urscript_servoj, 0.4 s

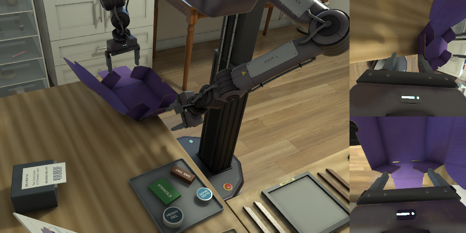R joints 78 37 -109 111 -70 -16 68, 351 -128 899, -5 -1 -100, 100 8 -5, 109. L joints -30 81 -20 117 -21 5 101, 319 234 883, 28 -59 -76, -7 -80 60, 60. Torso joints 843. Base. Camera 788 1008 1623, -41 -66 -63, -88 48 7
servoj([1.3637, 0.6406, -1.9084, 1.9359, -1.2142, -0.2731, 1.1862]) # right
rq_move(2) # right
servoj([-0.5159, 1.4126, -0.3577, 2.0483, -0.3647, 0.0788, 1.7613]) # left
rq_move(117) # left
set_torso([0.843])
set_base([0.000, 0.000, 0.0000])

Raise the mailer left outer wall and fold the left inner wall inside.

servoj([1.3308, 0.6600, -1.9368, 1.9758, -1.1610, -0.3857, 1.1917]) # right
rq_move(74) # right
servoj([-0.5112, 1.4107, -0.3569, 2.0475, -0.3707, 0.0786, 1.7632]) # left
set_base([0.000, 0.000, 0.0003])
